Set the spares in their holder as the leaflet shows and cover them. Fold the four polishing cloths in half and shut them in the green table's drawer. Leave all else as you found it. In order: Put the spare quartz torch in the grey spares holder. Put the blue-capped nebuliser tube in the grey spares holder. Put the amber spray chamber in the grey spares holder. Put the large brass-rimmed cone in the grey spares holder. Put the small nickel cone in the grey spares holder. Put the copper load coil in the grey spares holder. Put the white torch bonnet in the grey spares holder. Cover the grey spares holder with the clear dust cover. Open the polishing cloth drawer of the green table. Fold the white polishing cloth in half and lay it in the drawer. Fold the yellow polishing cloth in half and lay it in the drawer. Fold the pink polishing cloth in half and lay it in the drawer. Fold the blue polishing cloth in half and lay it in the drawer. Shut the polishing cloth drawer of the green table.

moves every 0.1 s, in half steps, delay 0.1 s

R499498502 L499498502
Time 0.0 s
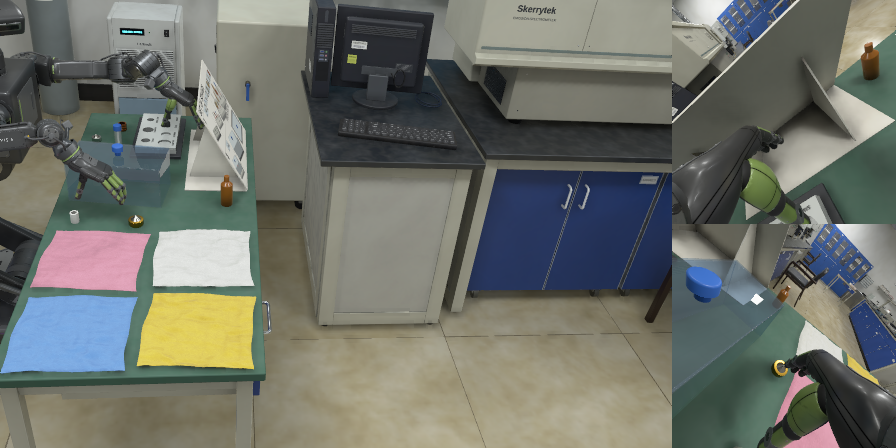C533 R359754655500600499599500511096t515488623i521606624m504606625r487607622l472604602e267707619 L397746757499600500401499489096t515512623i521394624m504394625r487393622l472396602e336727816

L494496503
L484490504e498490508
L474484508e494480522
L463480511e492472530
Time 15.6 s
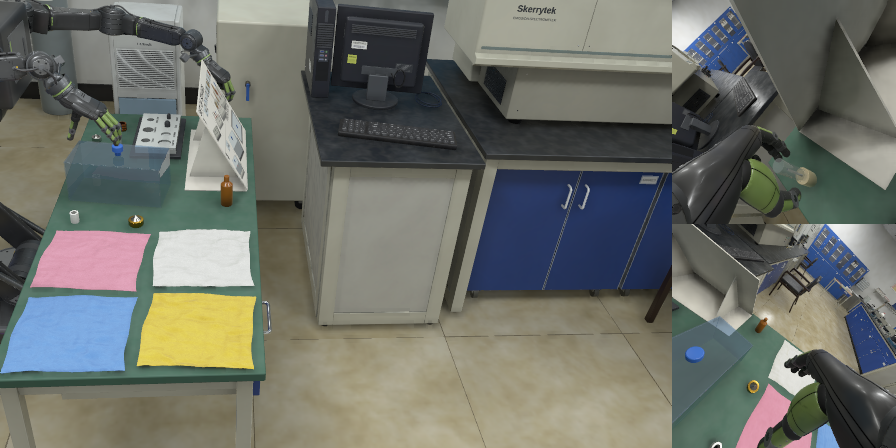C533 R359709655500600500599500511096t515488623i521606624m504606625r487607622l472604602e266662619 L415754831500600500403500524043t515482624i523425625m506424625r490460566l478461560e318698853

Lt500497500i500504500m500504500
Lt500497500i500503500m500504500
Lt500497500i500504500m500504500
Lt500496500m500504500
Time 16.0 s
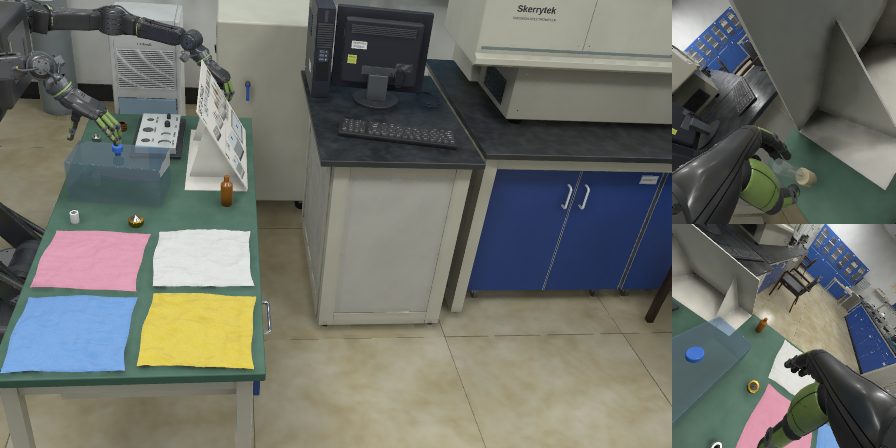C533 R359709655500600500599500511096t515488623i521606624m504606625r487607622l472604602e266662619 L415754831500600500403500524034t515478624i523430625m506429625r490460566l478461560e318698853

Lt500496500i500504500m500504500
Lt500496500i500504500m500504500
Lt500496500i500504500m500504500
Lt500496500i500504500m500504500
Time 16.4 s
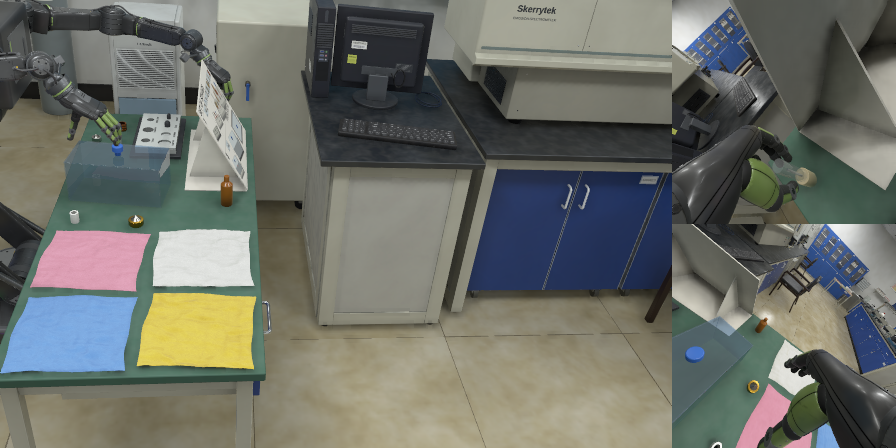C533 R359709655500600500599500511096t515488623i521606624m504606625r487607622l472604602e266662619 L415754831500600500403500524025t515474624i523434625m506434625r490460566l478461560e318698853

Lt500496500i500504500m500504500
Lt499496500i500504500m500504500
Lt499496500i500504500m500504500
Lt500501500i500499500m500504500
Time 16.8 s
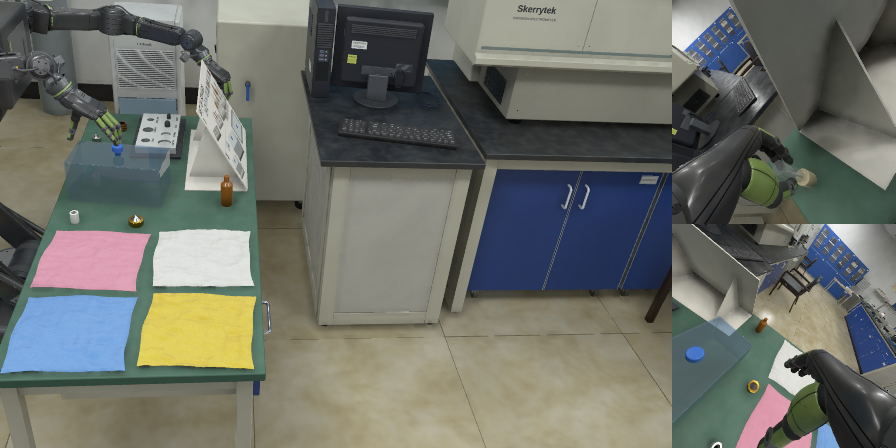C533 R359709655500600500599500511096t515488623i521606624m504606625r487607622l472604602e266662619 L415754831500600500403500524016t515470624i523439625m506439625r490460566l478461560e318698853

Lm500504500
Lt500497500i500502500m501500500
Lt500491498i500505499m500501499r500500499l500500499
Lt501489498i499506499m500502499r500500497l501500497
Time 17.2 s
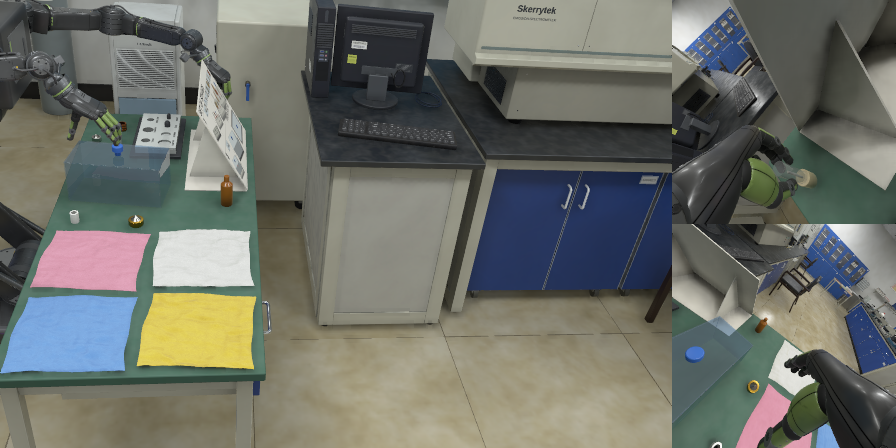C533 R359709655500600500599500511096t515488623i521606624m504606625r487607622l472604602e266662619 L415754831500600500403500524015t515471625i524438625m506442625r490460566l478461560e318698853

Lt501489497m500504498
L497498501i499506498r500500497l501499497
Lr500500497l501500497
Lt501490497m499504498l500500498
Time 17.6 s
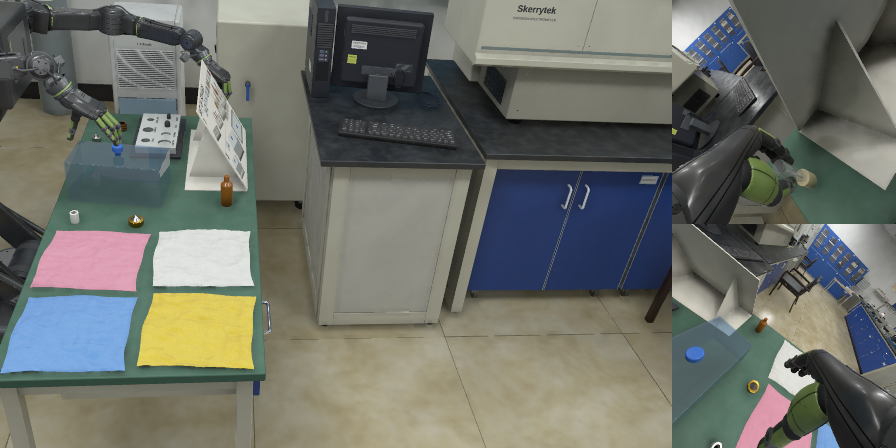C533 R359709655500600500599500511096t515488623i521606624m504606625r487607622l472604602e266662619 L415754831500600500403500524012t515468624i524439626m507441625r490460563l479461557e318698853

Lt501489497r500500497l500500498
Lm500505498l500500498
Lt502489497i499507498r500499497l500499498
L497492501l500499498
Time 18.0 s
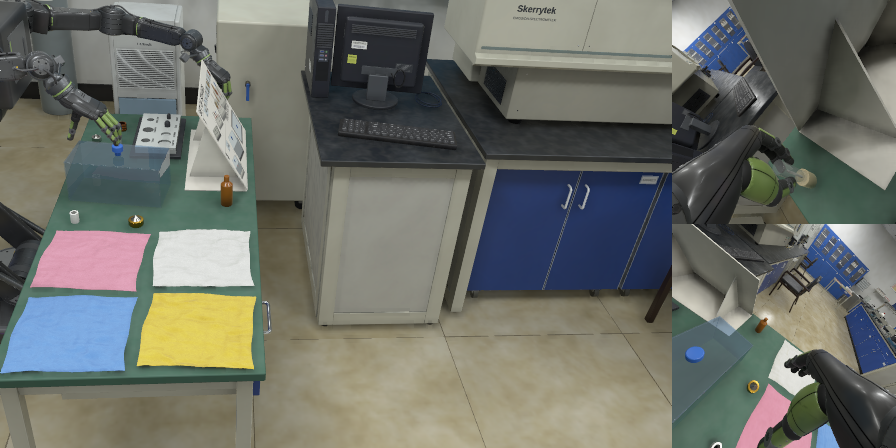C533 R359709655500600500599500511096t515488623i521606624m504606625r487607622l472604602e266662619 L415754831500600500403500524012t514468624i524440626m506442625r491460559l479461553e318698854

L496484502t502488496
L495470504r499499499l500499499e499480506
L493458505l500499499
L484450504501502498500t502487496r499499499
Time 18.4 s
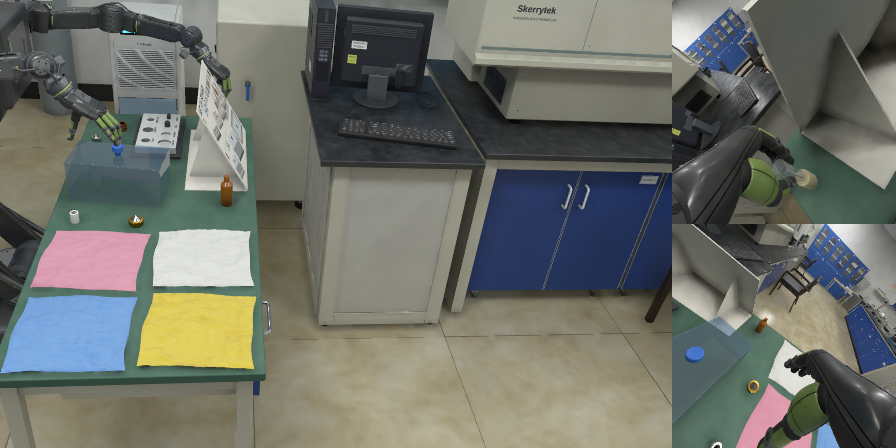C533 R360709655500600500599500511096t515488623i521606624m504606625r487607622l472604602e266662619 L414749831500600500403500524012t515467624i524440626m507441625r490459557l478459552e318696854

L471448502i498508497r500499499l500499499
L459452499m499506497
L445466496r500499499
L438478491t502486496
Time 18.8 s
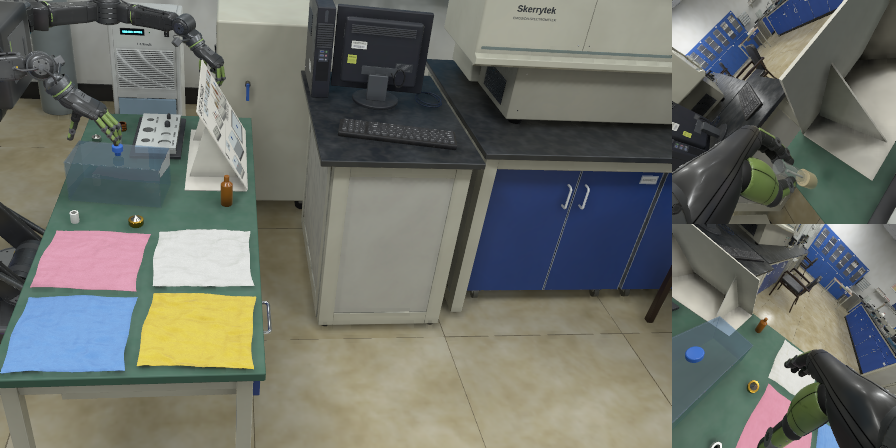C533 R359709655500600500599500511096t515488623i521606624m504606625r487607622l472604602e266662619 L409740831501600501403500525012t515467624i524440625m506442625r490458556l478458551e313691860

L436484490499502502500
L437488489499504502500
L435488488e456488532
L434492487500502500500
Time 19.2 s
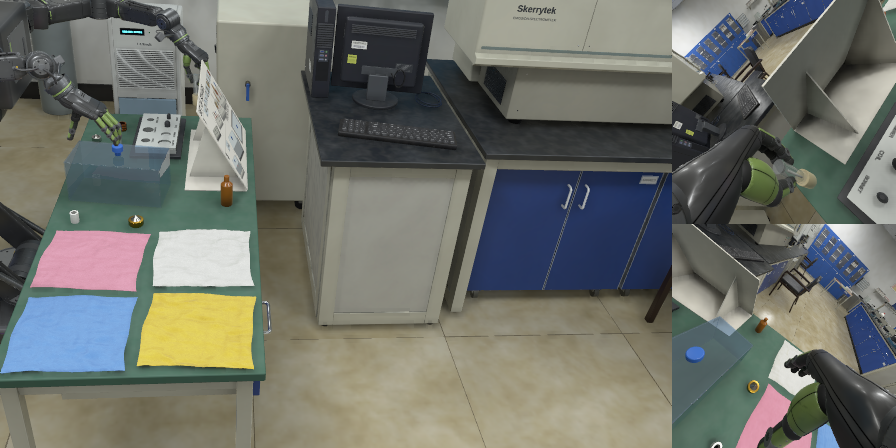C533 R359709655500600500599500511096t515488623i521606624m504606625r487607622l472604602e266662619 L394737828500600500404500526011t515467624i524440625m506442624r490457556l478458551e304689868

L436492486500504500500
L440496476
L446498466499504502500
L455498455499504502500
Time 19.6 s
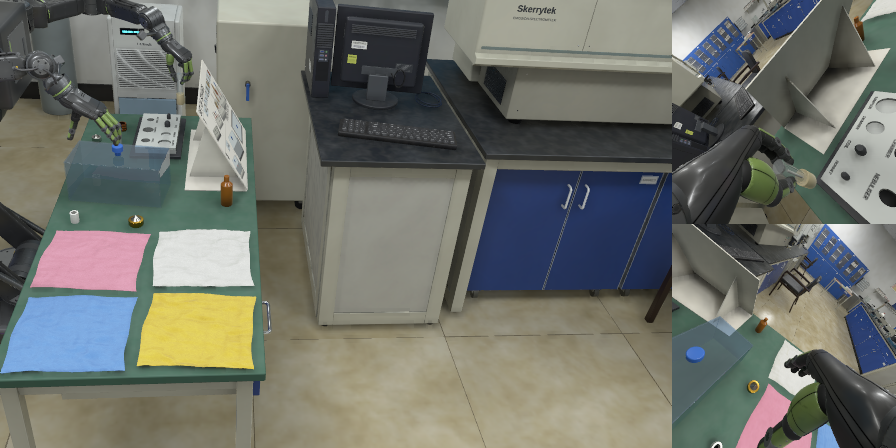C533 R359709655500600500599500511096t515488623i521606624m504606625r487607622l472604602e267662619 L381736824500600500404500528011t515467624i524440625m506442624r490457556l478458551e295688874

L463498448500504500500
L470498443500504500500
L474498441500504500500
L475498439500504500500e524494486
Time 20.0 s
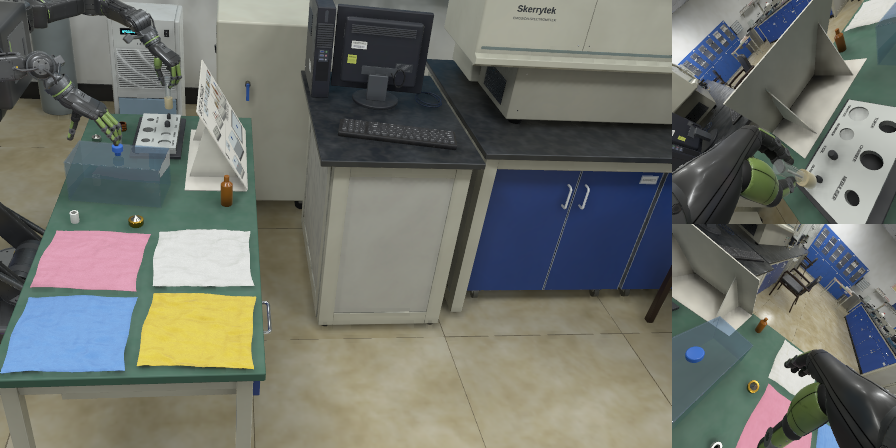C533 R359709655500600500599500511096t515488623i521606624m504606625r487607622l472604602e267663619 L373736812500600501405500531011t515467624i524440625m506442624r490457556l478458551e295688874

L477498440499504502500
L480496440499504502500
L482498439500504500500
L482498439500504500500
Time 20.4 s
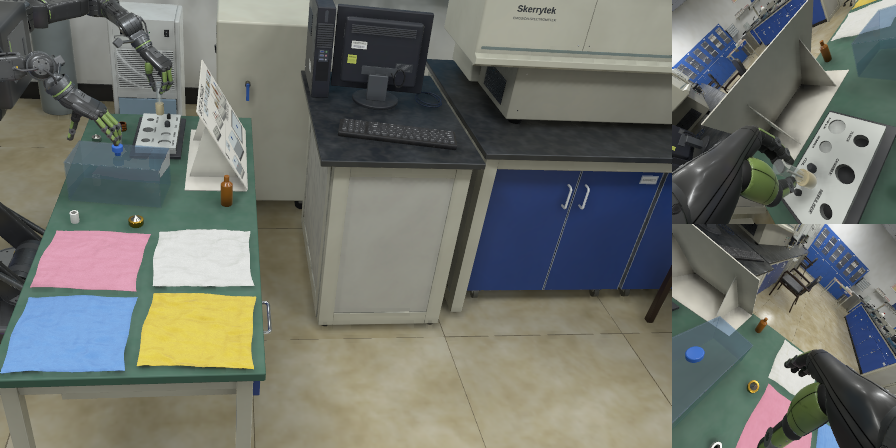C533 R359709655500600500599500511096t515488623i521606624m504606625r487607622l472604602e267662619 L369736799500600500406500534011t515467624i524440625m506442624r490457556l478458551e301688870

L482500439498504499500
L484502440498504499500
L484506440500506500500
L484510440e538500467
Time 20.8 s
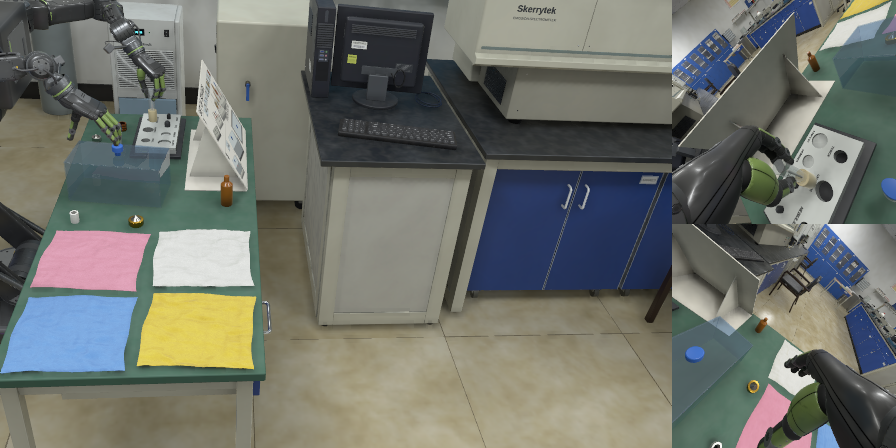C533 R359709655500600500599500511096t515488623i521606624m504606625r487607622l472604602e267662619 L366736785500600500407500537011t515467624i524440625m506442624r490457556l478458551e309689864

L487516439500504500500i498509497m500505498
L490516446498504499500
L493516452498504499500
L493516464
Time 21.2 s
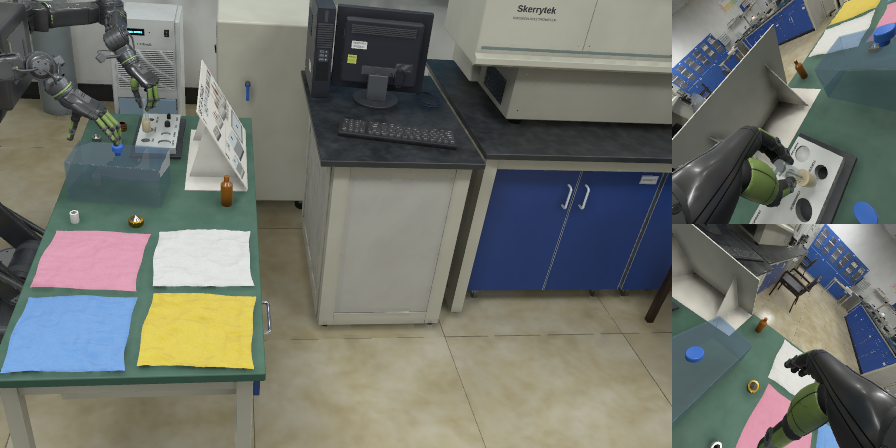C533 R359709654500600500599500511096t515488623i521606624m504606625r487607622l472604602e267663619 L364740772500600500408500540012t515467624i524440625m506442625r490457556l478458551e317691856

L495512474500502500500
L496504484
hold
L497498501
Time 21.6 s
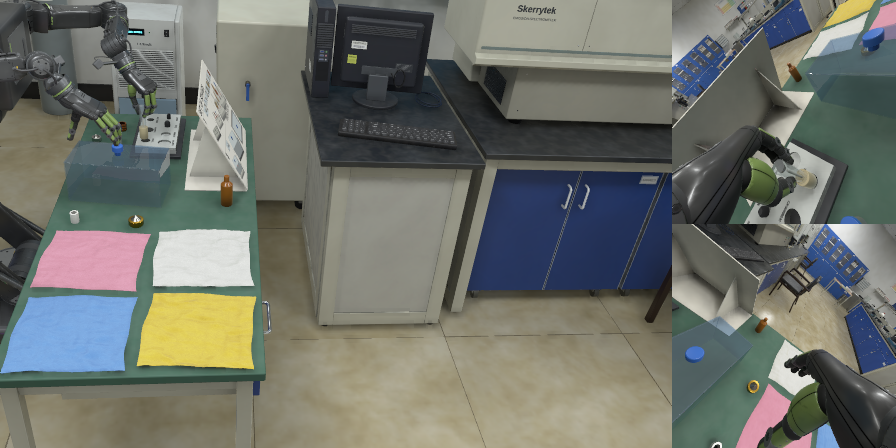C533 R359709655500600500599500511096t515488623i521606624m504606625r487607622l472604602e267663619 L363742766500600500409500541012t515467624i524440625m506442625r490457556l478458551e321693851

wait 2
L499498502
hold
L502500501
L502502501
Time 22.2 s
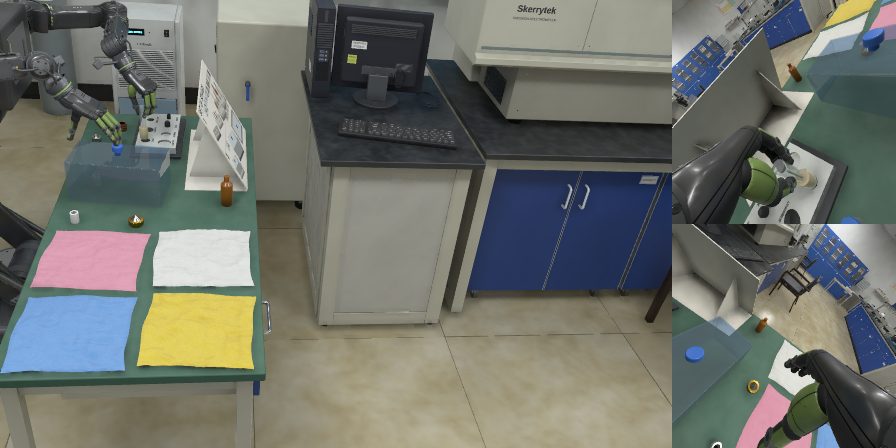C533 R359709654500600500599500511096t515488623i521606624m504606625r487607622l472604602e267663619 L363743766500600500409500541012t515467624i524440625m506442625r490457556l478458551e321693851

L501504503
L501504503
L499506502
L497506501
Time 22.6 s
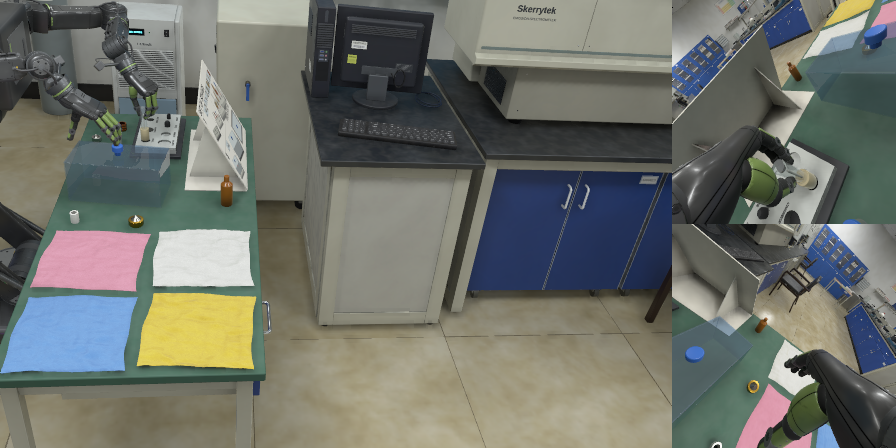C533 R359709655500600500599500511096t515488623i521606624m504606625r487607622l472604602e267663619 L364744767500600500409500541012t515467624i524440625m506442625r490457556l478458551e321694851

L497506501
L499506502
L498506503
L498506503
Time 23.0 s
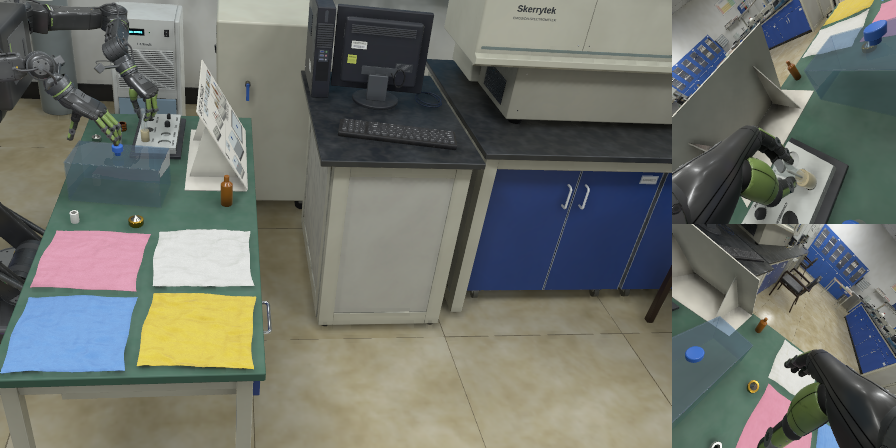C533 R359709655500600500599500511096t515488623i521606624m504606625r487607622l472604602e267663619 L364746766500600500409500541012t515467624i524440625m506442625r490457556l478458551e321695851

L497506501
L497506501
L499506502
L499506502
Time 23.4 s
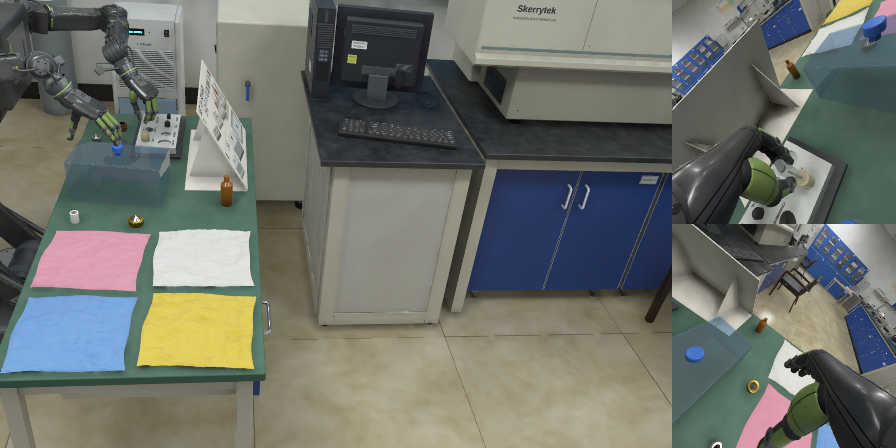C533 R359709655500600500599500511096t515488623i521606624m504606625r487607622l472604602e267663619 L364748766500600500409500541012t515467624i524440625m506442625r490457556l478458551e321696851

L498506503
L496506502
L497506501
L497506501
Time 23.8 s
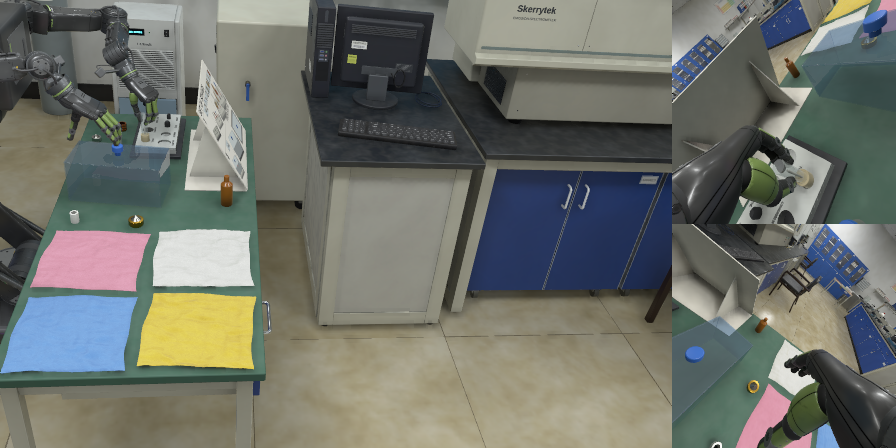C533 R359709655500600500599500511096t515488623i521606624m504606625r487607622l472604602e267663619 L364749767500600500409500541012t515467624i524440625m506442625r490457556l478458551e320697851

L499506502
L499506502
L499508502
L497498501
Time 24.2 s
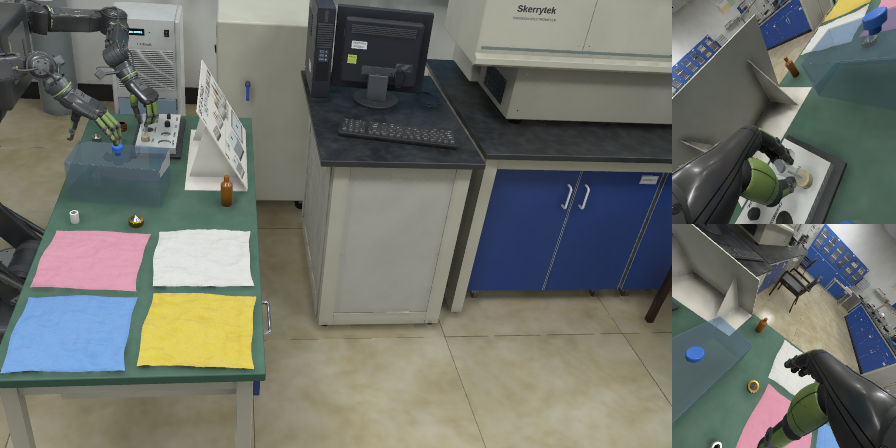C533 R359709655500600500599500511096t515488623i521606624m504606625r487607622l472604602e267663619 L364751766500600500409500541011t515467624i524440625m506442625r490457556l478458551e320698851

hold
L499498502
hold
hold
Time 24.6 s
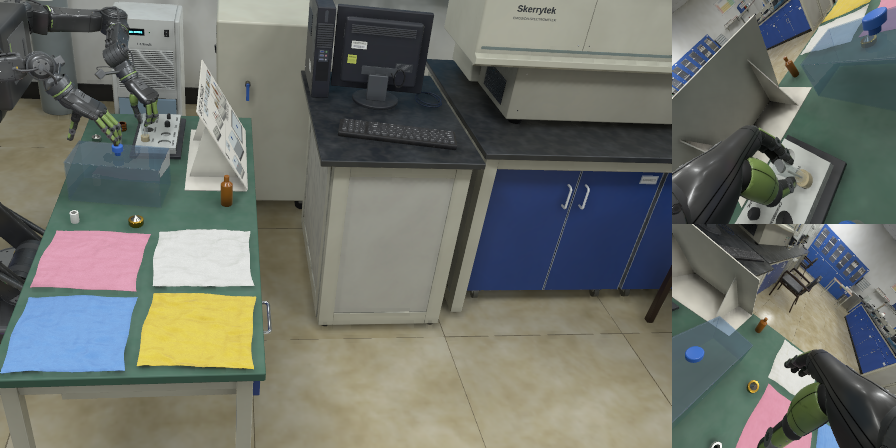C533 R360709654500600500599500511096t515488623i521606624m504606625r487607622l472604602e267663619 L364750766500600500409500541012t515467624i524440625m506442625r490457556l478458551e320698851

hold
Lt501492498i499505498m500502499
Lt500499500i500501500m500501500
Lt500502500i500498500m500498500
Lt500504500i500496500m500496500
Lt500509500i500491500m500489500r500501502l500501501
Lt501515500i500484500m500482500r500501504l500501503
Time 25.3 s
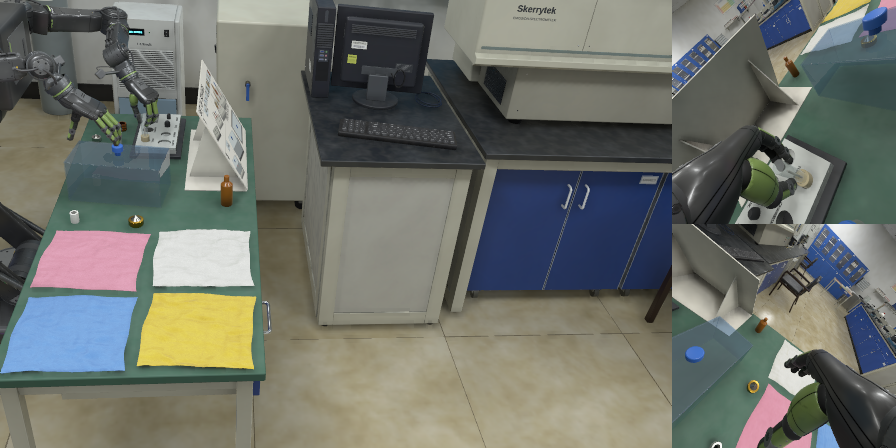C533 R359709655500600500599500511096t515488623i521606624m504606625r487607622l472604602e267663619 L364750767500600500409500541016t514470624i524437625m506440625r490457556l478458551e320698851

Lt501511500i500488500m500486500r500502507l501503504
Ll501502505
Lr500500502l500500502
Lr500500502l500500502
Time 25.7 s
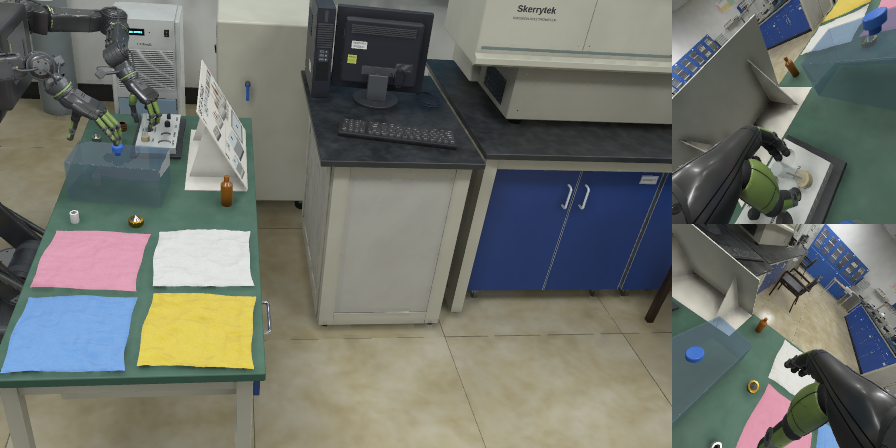C533 R359709655500600500599500511096t515488623i521606624m504606625r487607622l472604602e267663619 L364750767500600500409500541045t515483624i524423625m506423625r490460562l478461556e320698851

Lr500500502l500500502
Lr500501503
Lr500500502l501500502
hold
Lr500500501
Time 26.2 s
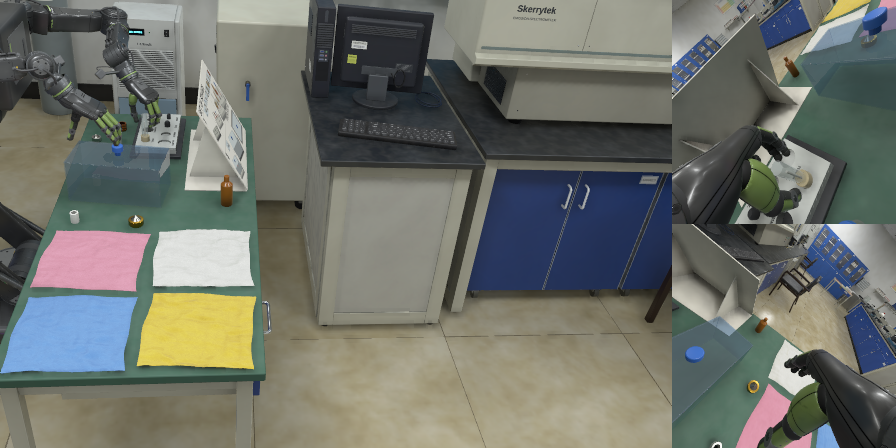C533 R359709655500600500599500511096t515488623i521606624m504606625r487607622l472604602e267663619 L364750767500600500409500541046t515484624i524423625m506422625r490460565l478461558e320698851

L497494501l500500501
L497488501
L497478501
L498468503
L496460502
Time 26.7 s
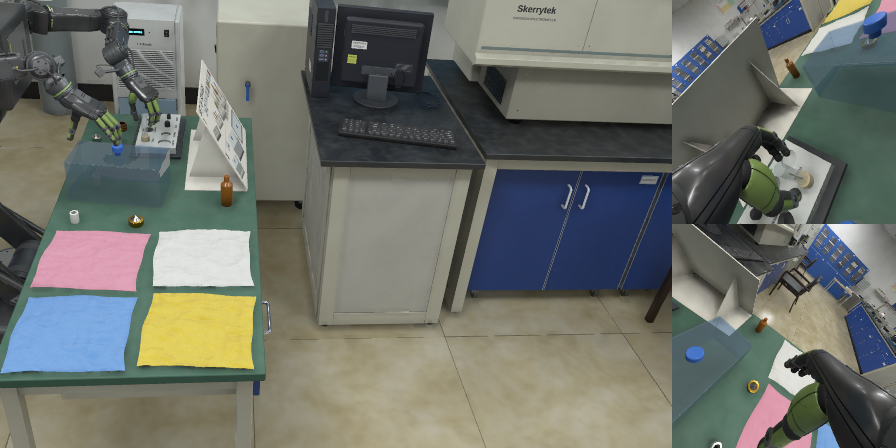C533 R359709655500600500599500511096t515488623i521606624m504606625r487607622l472604602e267663619 L364748766500600500409500541046t515484624i524423625m506422625r490460566l479461560e321697851

L492452502
L482456503
L466470506
L452482507
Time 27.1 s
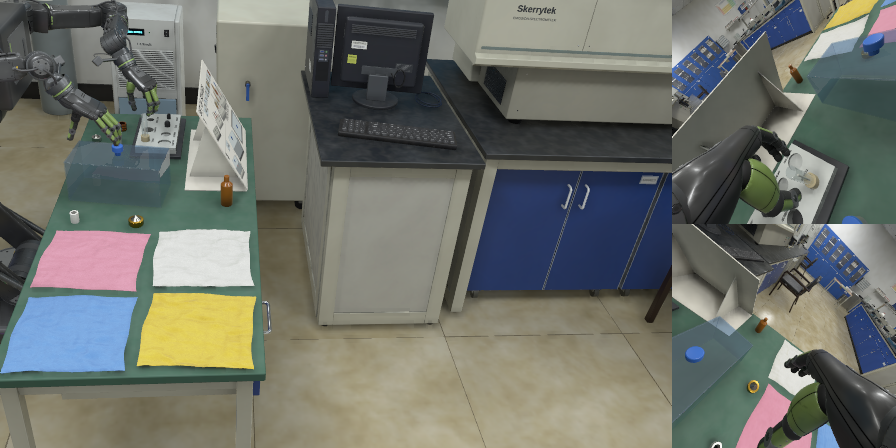C533 R359709654500600500599500511096t515488623i521606624m504606625r487607622l472604602e267663619 L362739767500600500409500541046t515484624i524423625m506422625r490460566l479461560e320692852

L446492505e492494509
L447500504e493496512
L448506502e495502509
L451514501e496510507
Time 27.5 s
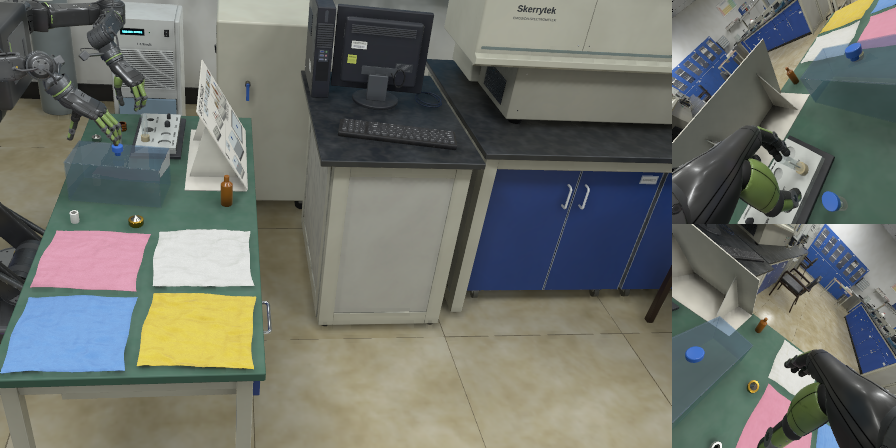C533 R359709655500600500599500511096t515488623i521606624m504606625r487607622l472604602e267663619 L352737767500600500409500541046t515484624i524423625m506422625r490460566l479461560e319691854

L454524499e499514502
L463530499
L477534500
L490532501
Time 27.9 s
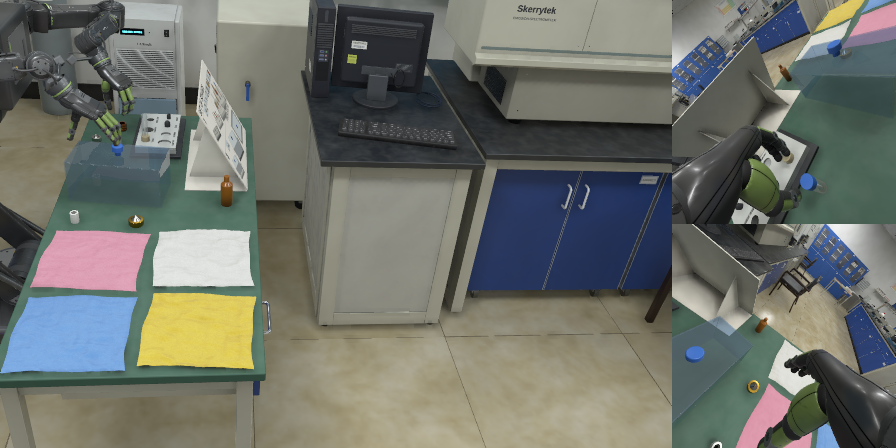C533 R359709655500600500599500511096t515488623i521606624m504606625r487607622l472604602e267663619 L342742767500600500409500541046t515484624i524423625m506422625r490460566l479461560e318694855

L496526502
L497516501498500499500
hold
hold
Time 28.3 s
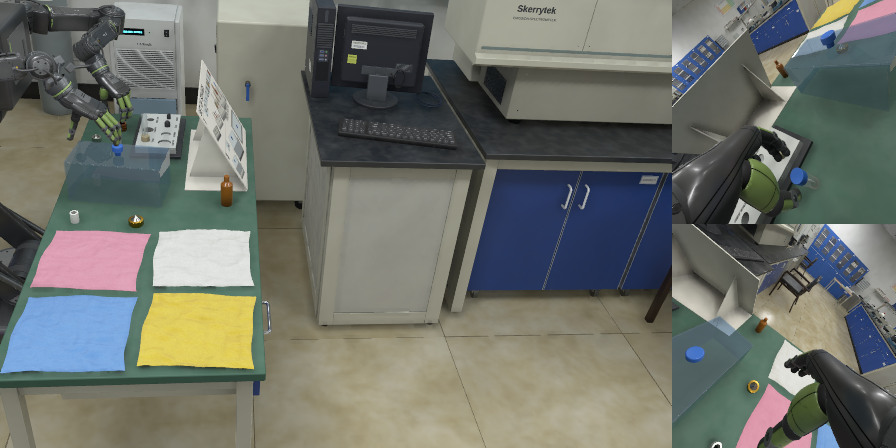C533 R359709655500600500599500511096t515488623i521606624m504606625r487607622l472604602e267663619 L341748767500600500409500541046t515484624i524423625m506422625r490460566l479461560e317698855

hold
L499504502
L499512502
L498518503
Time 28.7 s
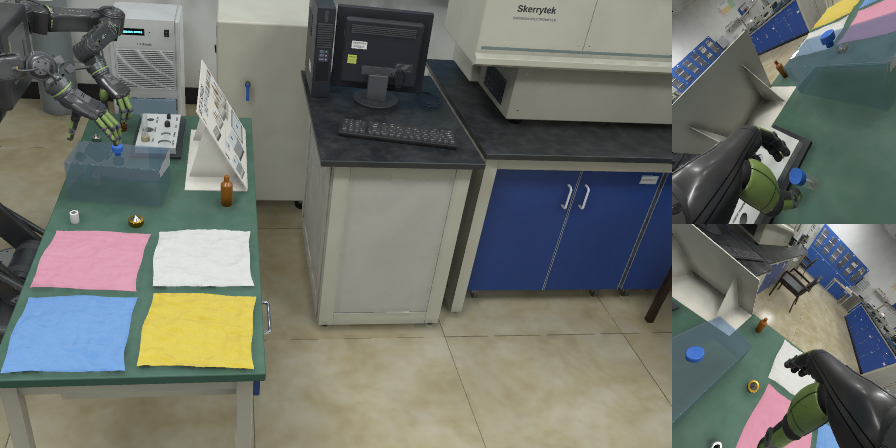C533 R359709654500600500599500511096t515488623i521606624m504606625r487607622l472604602e267663619 L341749767501600500409501541046t515484624i524423625m506422625r490460566l479461560e317699855

L496522502500498500500
L497524501
L497524501
L497520501499500502500
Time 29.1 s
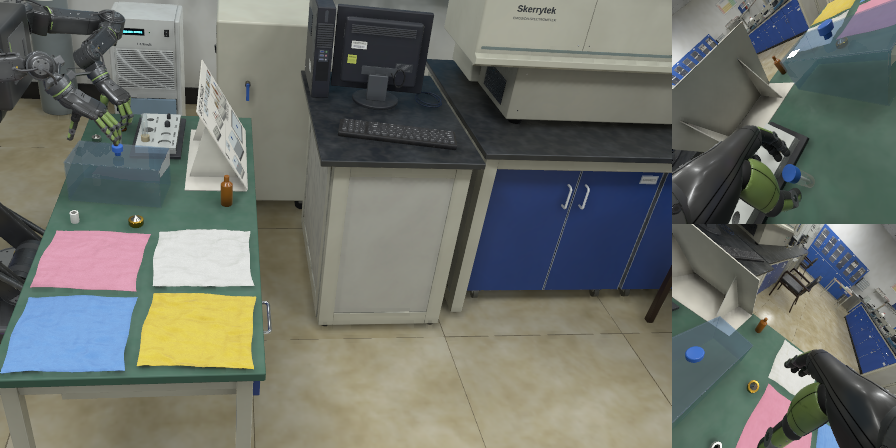C533 R359709655500600500599500511096t515488623i521606624m504606625r487607622l472604602e267663619 L341754767500600500408500540046t515484624i524423625m506422625r490460566l479461560e317702854

L499514502
L499506502
hold
hold
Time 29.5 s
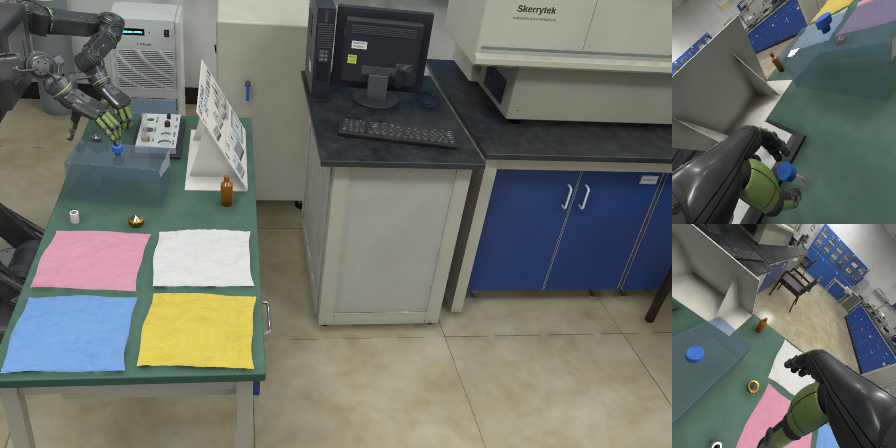C533 R359709655500600500599500511096t515488623i521606624m504606625r487607622l472604602e267663619 L341757767499600500408500540046t515484624i524423625m506422625r490460566l479461560e316704855

Lt500495500i500505500m500504501
hold
Lt500495500i500505500m500505500
Lt500496500i500505500m500506500
Lt500496500i500505500m500506500
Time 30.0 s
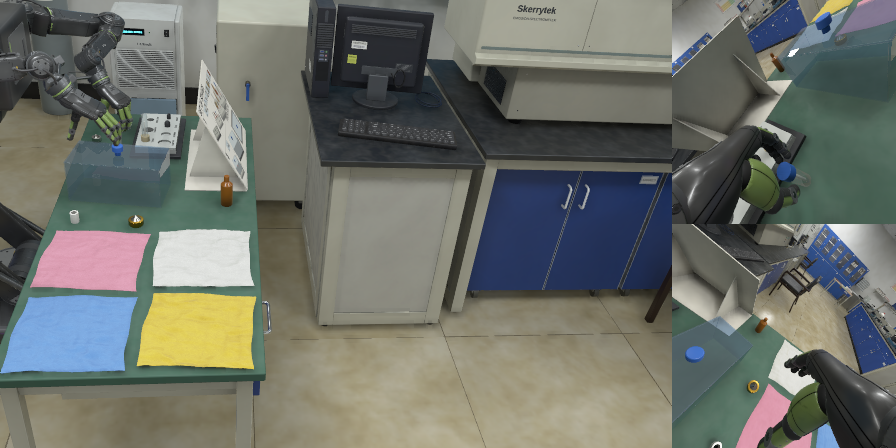C533 R359709654500600500599500511096t515488623i521606624m504606625r487607622l472604602e267663619 L341757767499600500408500540036t515479624i524428625m506427625r490460566l479461560e316704854

Lt500496500i500505500m500505500
Lt500496500i500505500m500506500
Lt500495500i500505500m500506500
Lt499495500i500506500m500506500
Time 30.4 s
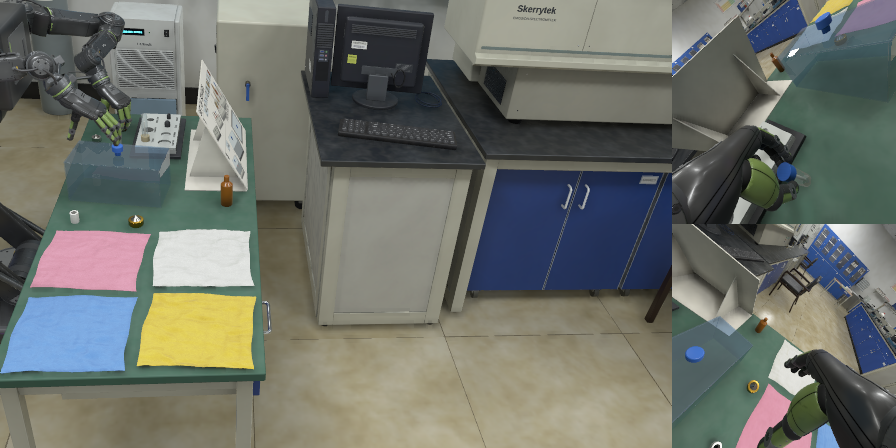C533 R359709655500600500599500511096t515488623i521606624m504606625r487607622l472604602e267663619 L341757767499600500408500540024t516474625i524435626m506435626r490460566l479461560e316704854

Lt499500500i500506500m500501500
Li500506499m500500499
Lt500494498i499502499m500504498
Lt501486497i499502499m500506498r500500497l500500498
